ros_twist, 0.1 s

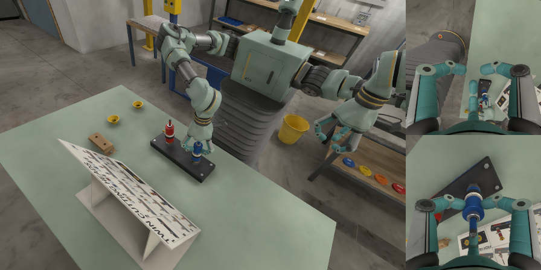R 501 -12 118, 0 0 -100, 89 45 0, 31, tips 0 -24 132, 21 11 132, -19 11 133. L 344 350 315, 0 -1 -100, 76 65 -1, 29, tips 0 22 133, 19 -11 132, -20 -11 132. Base. Camera 915 238 685, -61 -35 -71, -60 79 13

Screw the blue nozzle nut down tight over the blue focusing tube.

right_twist: {linear: {x: 0.000, y: 0.000, z: 0.000}, angular: {x: 0.00, y: -0.03, z: -2.05}}
right_gripper: {position: 0.015}
right_thumb: {thumb_x: 0.000, thumb_y: 0.000, thumb_z: 0.000}
right_index: {index_x: 0.000, index_y: 0.000, index_z: 0.000}
right_middle: {middle_x: 0.000, middle_y: 0.000, middle_z: 0.000}
left_twist: {linear: {x: 0.000, y: 0.000, z: 0.000}, angular: {x: 0.00, y: 0.00, z: 0.00}}
left_gripper: {position: 0.029}
left_thumb: {thumb_x: 0.000, thumb_y: 0.000, thumb_z: 0.000}
left_index: {index_x: 0.000, index_y: 0.000, index_z: 0.000}
left_middle: {middle_x: 0.000, middle_y: 0.000, middle_z: 0.000}
cmd_vel: {linear: {x: 0.000, y: 0.000}, angular: {z: 0.00}}
